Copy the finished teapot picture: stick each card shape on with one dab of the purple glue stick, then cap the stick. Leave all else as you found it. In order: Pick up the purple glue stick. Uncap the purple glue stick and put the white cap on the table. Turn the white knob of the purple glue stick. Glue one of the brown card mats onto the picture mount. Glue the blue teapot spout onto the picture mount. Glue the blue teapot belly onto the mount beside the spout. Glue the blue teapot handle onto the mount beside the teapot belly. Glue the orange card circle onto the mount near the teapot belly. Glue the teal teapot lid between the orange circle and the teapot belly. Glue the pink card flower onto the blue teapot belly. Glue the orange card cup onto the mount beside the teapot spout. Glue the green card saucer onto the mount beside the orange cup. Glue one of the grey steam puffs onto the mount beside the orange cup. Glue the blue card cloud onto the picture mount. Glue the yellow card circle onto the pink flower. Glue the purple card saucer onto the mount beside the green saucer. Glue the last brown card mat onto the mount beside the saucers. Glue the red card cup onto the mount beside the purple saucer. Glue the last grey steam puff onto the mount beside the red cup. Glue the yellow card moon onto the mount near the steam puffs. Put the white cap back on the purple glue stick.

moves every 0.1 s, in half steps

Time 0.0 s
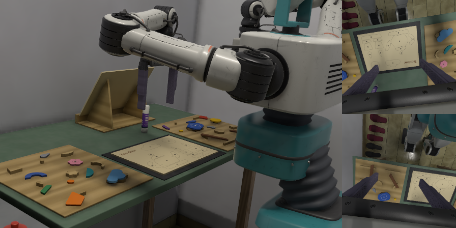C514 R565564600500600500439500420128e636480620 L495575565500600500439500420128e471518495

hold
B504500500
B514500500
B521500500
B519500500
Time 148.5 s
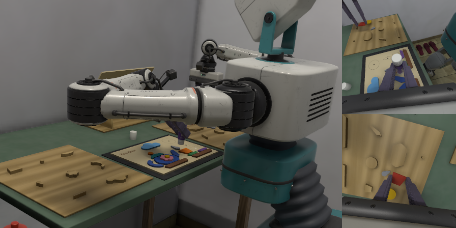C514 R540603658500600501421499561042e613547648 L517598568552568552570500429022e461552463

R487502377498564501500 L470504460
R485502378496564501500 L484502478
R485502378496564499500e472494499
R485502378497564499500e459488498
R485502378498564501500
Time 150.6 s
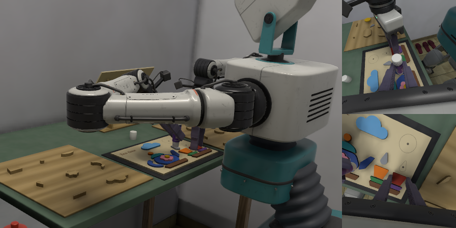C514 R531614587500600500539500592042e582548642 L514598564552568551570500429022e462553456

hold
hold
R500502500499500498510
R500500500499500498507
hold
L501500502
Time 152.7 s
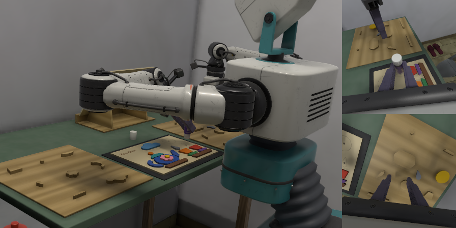C514 R546603640500600499538501592049e621547647 L524600594552568551570500429022e462552490

R526518590
R517522564
R508522535
R504514516
R501504504
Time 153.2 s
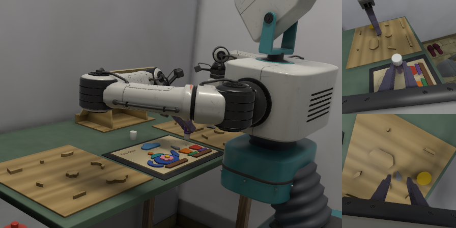C514 R551609655500600499538501593049e625549647 L524600594552568551570500429022e462552489

hold
hold
hold
hold
R500514500 L500518500
R498528501 L500534500
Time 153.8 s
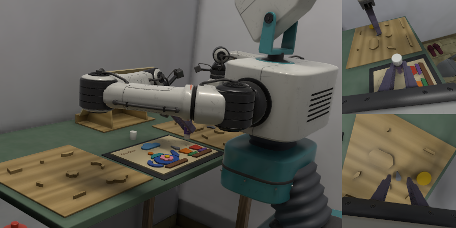C514 R551610655500600500538500593049e625549647 L524601594552569551570500429022e462553490

R500530500 L500532500
R500520500 L500520500
R500510500 L500510500
hold
hold
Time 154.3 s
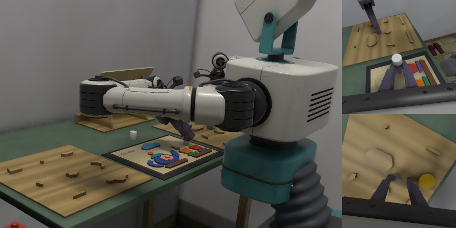C514 R551614655500600500538500593049e625550647 L524606594552568551570500429022e462555489

hold
R500500500500498500466
hold
hold
hold
hold
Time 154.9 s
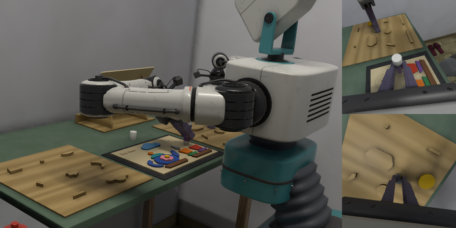C514 R551614655500600500537500593019e625550647 L524606594552568551570500429022e462555489

hold
R500492500500500500494 L500498500
R500478500 L500486500
R492462484500506500500 L491470488
R479446452500516500500 L476456468
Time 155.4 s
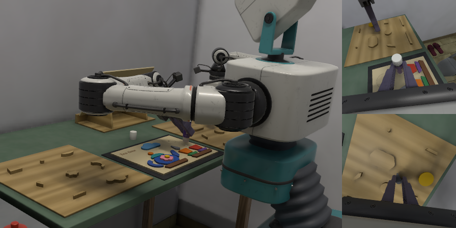C514 R550608653500600500541500591019e625549647 L523602592552569551570500429022e462554488

R467452421502524499500e465476504 L459462447
R456476397502528499500 L447480430
R450494384500530500500 L442494421
R446500381498532501500 L442502423
R446502381498532501500 L453504436
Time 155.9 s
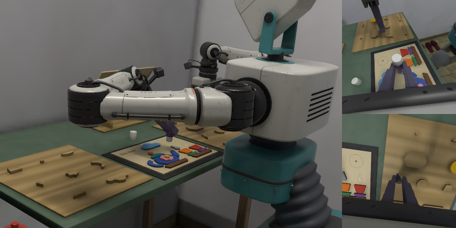C514 R536603623500600501564499577019e609545648 L508598573552568552570500429022e461554466

R449502382498532501500 L469502456
R450506386498530501500e404492482 L483502476
R452512392498530501500e408490476 L493502492
R462520412498526501500
R476524445498516501500
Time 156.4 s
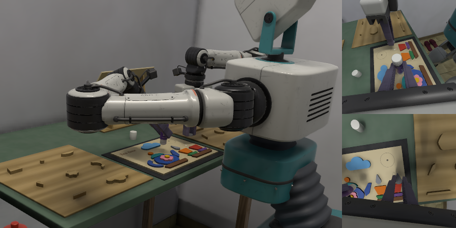C514 R524606596501600501581499559019e583544642 L505598568552568551570500429022e462554459

R489520474498508501500
R497510492
hold
R500500500
hold
R500508500500502500500
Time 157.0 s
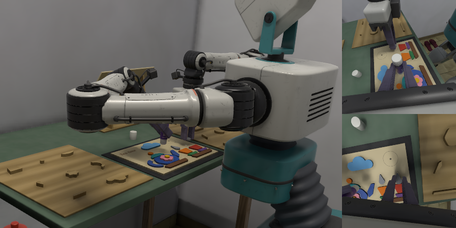C514 R523609593500600500583500556019e580545641 L505598568552568551570500429022e462554459

R501522502501504502500
R501528502
R500522500
R500514500
hold
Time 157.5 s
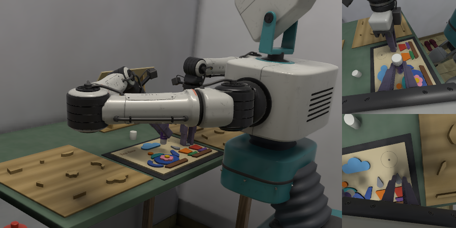C514 R523614593500600500584500554019e580548642 L505598568552568551570500429022e462554459

hold
R500502500500500500540
R500500500500500500540 L501500502
R500500500500500500540 L502500512
R500498500500500500540 L504500528
R500496500500500500531 L506502551
R500492500 L508504569e492492571
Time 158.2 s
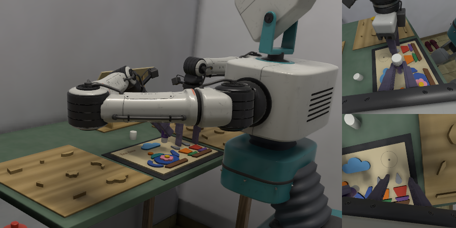C514 R523613593500600500584500554059e580547642 L506598575552569551570500429022e461555466

R500484500 L510504579e495492580
R502472506500502500500 L511504583
R512460532500512500500 L512504581
R524454561500522500500 L509504573
R535468585500528500500 L507502555
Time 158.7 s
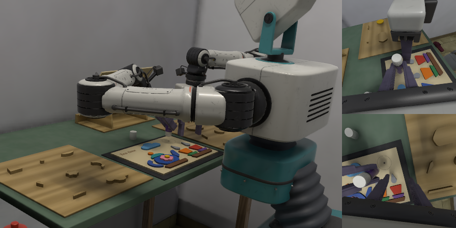C514 R526605600500600500588500547060e587544644 L509600597552569550570499428022e462554488

R539488601499530498500 L504500535
R543498608499532498500 L502500516
R543500608500532500500
R543500608502532499500e577502506
R541500608502532499500e566500501
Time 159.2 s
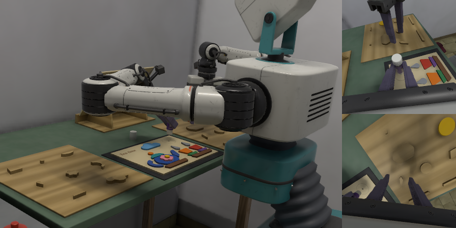C514 R538603629500600500598500518060e610545648 L509600601552568551570500429022e463554492

R541500608502532499500e557502499
R543502608502532499500e550504497
R543502608502532499500e541502496
R543502608500532500500
R540504605500530500500
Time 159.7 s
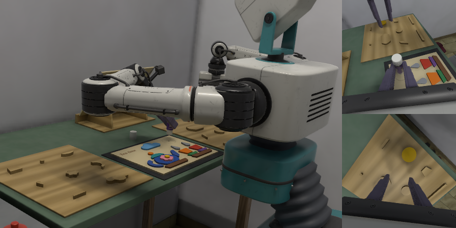C514 R550604659500600499599500487060e624546647 L509600601552568551570500429022e462555492

R536510593502528499500
R525516568502520499500
R514518539502512499500
R506512517502506499500
hold
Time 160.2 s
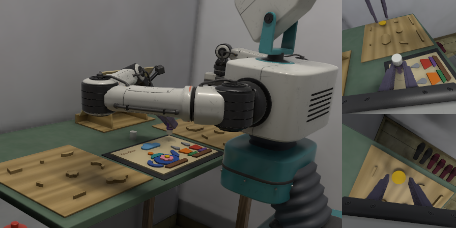C514 R557607675500600499595499470060e625547647 L509600601552568551570500429022e462555492

hold
hold
R498512501 L500518500
R498524501503500501500 L500534500
R499524498 L500532500
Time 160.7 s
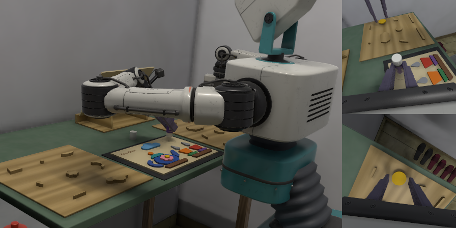C514 R556610675500600500595500470060e626548647 L509603601552568551570500429022e463557492

R502516499 L500522500
R500508500 L500510500
hold
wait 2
R500500500500500500483
hold
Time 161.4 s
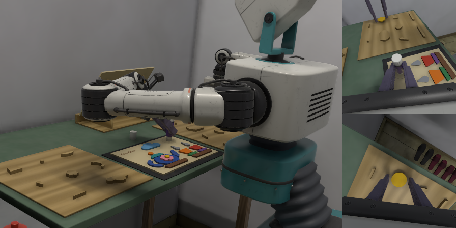C514 R556612675500600501595500470060e626549647 L509606601552568551570500429022e463558492

hold
hold
hold
hold
R500494500500500500494 L500498500
R500480500 L500486500
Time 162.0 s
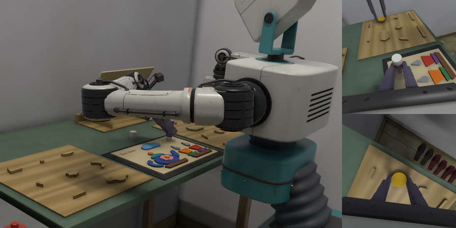C514 R556611675500600501595500470047e626549647 L509606601552569551570500429022e463558492

R491464486 L491468486
R476448462 L476454464
R460452436 L461460440
R445476413e465484504 L453482423
R437496402 L456498431
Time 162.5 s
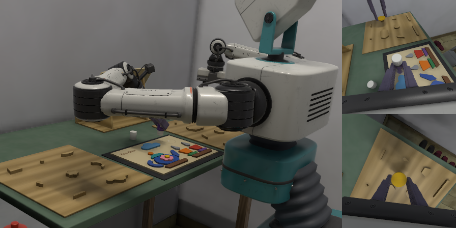C514 R546601659500600501595500470047e621545647 L500598587552568552571500429022e461555479

R435502398 L470502451
R437504397 L484502474
R437504397
R435504398
R436504400e422492490
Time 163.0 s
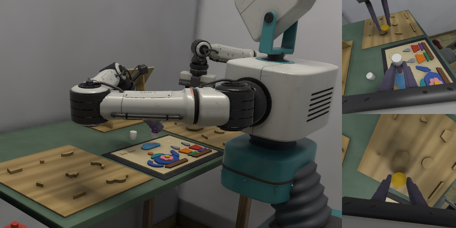C514 R528602631500600501595500470047e603544647 L497598582552568551570500429022e460555473

R436504400498500501500e420490484
R436504400
R437508402 L500500500
R441516407
R454522425
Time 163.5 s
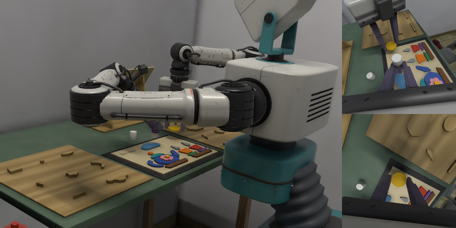C514 R511605604501600501595500470047e578543640 L497598582552569551570500429022e460555473

R470524453
R486520478
hold
R500502500
hold
hold
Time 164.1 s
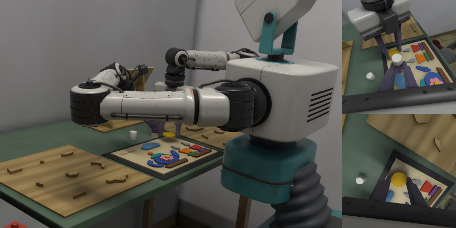C514 R508608599500600500595500470047e572545638 L497598582552568551570500429022e460555473

R501514502
R501528502
R498528501
R498518501
R500510500
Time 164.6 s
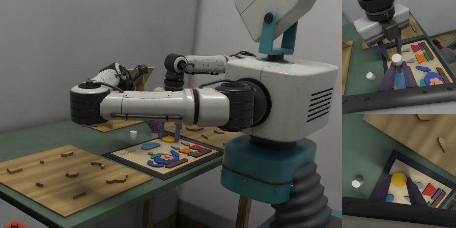C514 R507614600500600500595500470047e572547638 L497598582552568551570500429022e460555473

hold
hold
R500502500500500500510
R500500500500500500507
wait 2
R502496499
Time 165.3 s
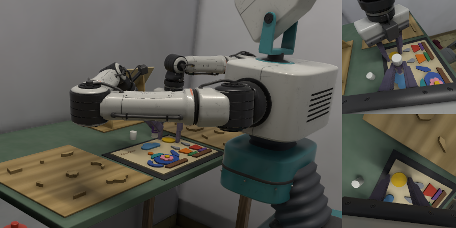C514 R507614600500600500595500470054e572548638 L497598582552568551570500429022e460555473

R502490499
R500474500
R500462500
R498472501
R500490500
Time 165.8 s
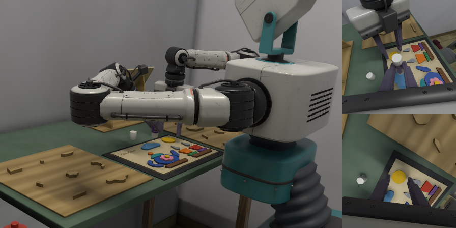C514 R508607600500600500595500470054e572545638 L497598582552568551570500429022e460555473

hold
hold
R494496500500486506496 L497500499493490492500
R485494501500468513500 L495498498483476483500e499484498
R474492503501444521500 L490496495470458470500
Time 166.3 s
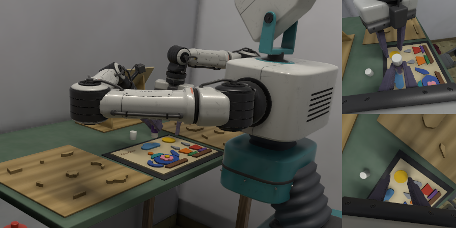C514 R505606600493600500599507487054e574545638 L496598582552568551578487439022e460554472

R462492505505424530500 L487496494458444460500
R455496506509414537500 L485496493454434455500
R453498504516410539500 L485494493451430454500
R451498505523410541500e535512515 L485494493451430452500
R451500505530412540500 L485494493452430449500
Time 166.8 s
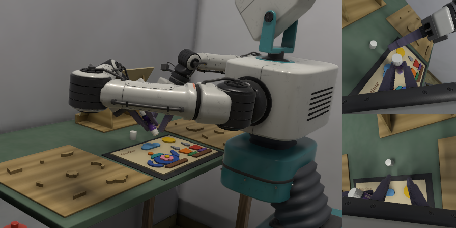C514 R492605602460592495568533566050e583548643 L492596580549570552577438511022e460547470

R453500504537414542500 L485494493454428451500
R455500504541418543500 L483494493453428451500
R457500505545424541500 L485494493453428451500
R460500506546434539500 L485496493454428451500e505468496
R472498504536452529500e517508505 L485496493456428450500e506466494
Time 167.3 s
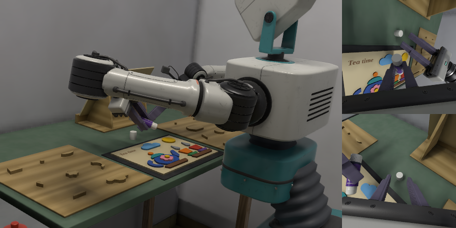C514 R481606603433574491496508600050e591554645 L488595578545571553512436576022e461539468

R484498502524472519500e512498504 L485494493456428448500
R492498501510486511500e507498502 L485492493456428448500
Re504504501 L485494493456428450500
L485494493460430453500
R500500500 L487496492463434456500
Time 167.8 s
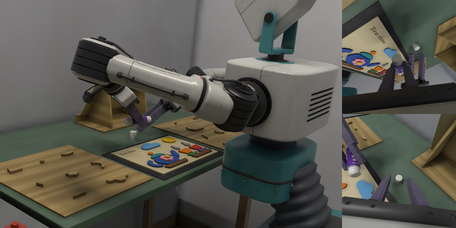C514 R479605603429570490486500599050e593554646 L483593576542572555435482574022e463531466

L490496495473452465500
L495498498482472479500
L497500499490486491500
hold
hold
hold
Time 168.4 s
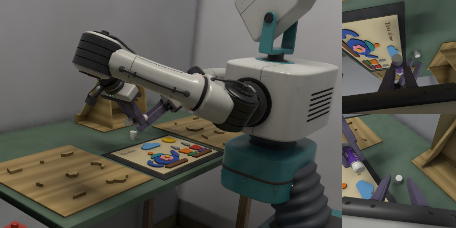C514 R479605603430570490487500599050e593554646 L482593576541573554421500561022e464528466

R493512498
R487526498502500499500
R483532500
R480532499
R482524498
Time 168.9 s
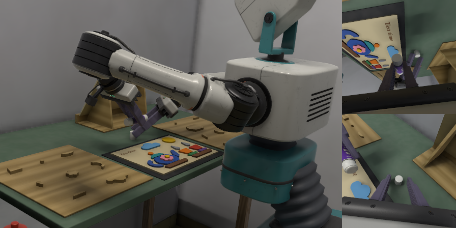C514 R476610603430571491487500599050e589557644 L482593576541573554421500561022e464528466

R487516498
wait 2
R500500500
hold
R500500500500500500460
R500500500500500500460
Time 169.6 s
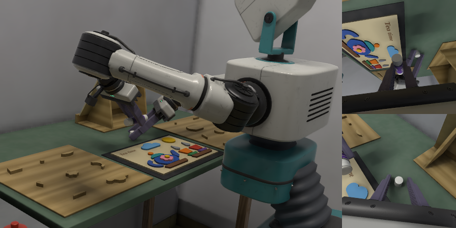C514 R474614603430571491487500599050e587559644 L482593576541573554421500561022e464528466

R500500500500500500460
hold
R500500500500500500469
hold
R500498500
R500486500
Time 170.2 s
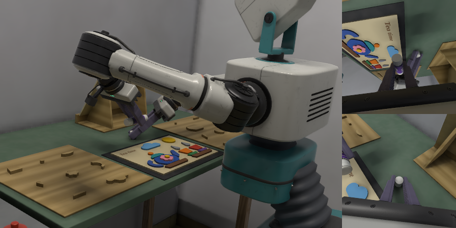C514 R474613603430571491487500599024e587559644 L482593576541573554421500561022e464528466

R502474499495504498500
R506466498474520492500
R511464496452536485500
R517468494437546478500e510490505
R522474490429552475500
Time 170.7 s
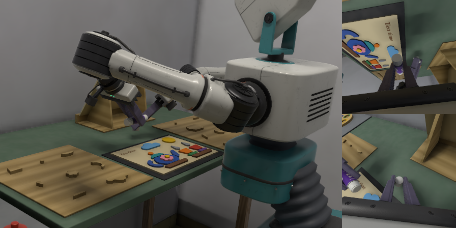C514 R476605602434573484512532594024e589556645 L482593576541573554421500561022e464528466

R526476489428556471500
R528480490429558468500
R530482489430558466500
R531482487433558462500
R532482488434558460500
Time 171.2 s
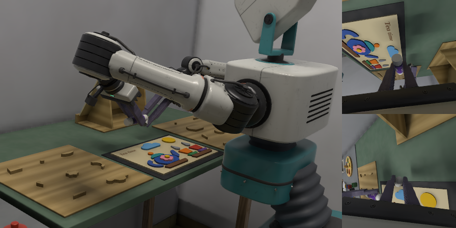C514 R484599598443575466567566534024e593557646 L482593576541573554421500561022e464528466

R532484488436556457500
R532484488436556453500e514492503 L504500505
R532484488439556450500 L509500512
R533484490444554450500 L516500520
R528486490449550453500 L520500527
